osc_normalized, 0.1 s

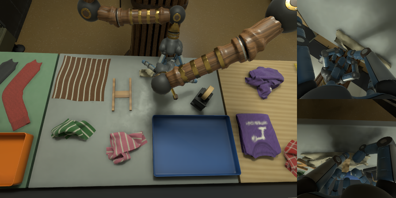R 379 43 18, 45 -1 -89, 61 73 30, 14, tips 0 0 179, 34 0 132, 0 34 132, -34 0 132. L 431 40 75, -65 27 -71, 66 -26 -71, 15, tips 0 17 177, 146 0 157, 0 -18 179, -145 0 159. Base. Camera 890 -125 800, -37 7 -93, 1 100 7

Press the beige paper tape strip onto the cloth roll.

[0.000, 0.000, 0.000, 0.000, 0.000, 0.000, 0.83, 0.000, 0.000, 0.000, 0.000, 0.000, 0.000, 0.000, 0.000, 0.000, 0.000, 0.000, 0.000, 0.016, -0.003, 0.016, 0.000, 0.000, 0.000, 0.86, 0.000, -0.004, 0.007, 0.000, 0.000, 0.000, 0.000, 0.000, 0.000, -0.003, 0.000, -0.006, 0.000, 0.000, 0.000]
